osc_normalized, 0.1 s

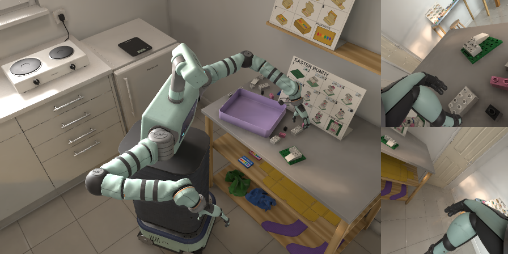R 378 -419 213, 0 0 -100, 99 17 0, 81, tips 13 -10 103, 18 89 104, 3 90 105. L 609 364 53, 0 0 -100, -85 52 0, 54, tips 13 -6 104, 18 -73 105, 3 -72 105. Base. Camera 572 -1013 1298, -29 66 -70, 93 35 -5

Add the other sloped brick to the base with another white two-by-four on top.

[0.000, 0.000, 0.000, 0.000, 0.000, 0.000, -1.00, 0.000, 0.000, 0.000, 0.000, 0.000, 0.000, 0.000, 0.000, 0.000, 0.000, 0.000, -0.005, 0.000, 0.000, 0.000, -0.33, 0.000, 0.000, 0.000, 0.000, 0.000, 0.000, 0.000, 0.000, 0.000, 0.000, 0.000, 0.000]
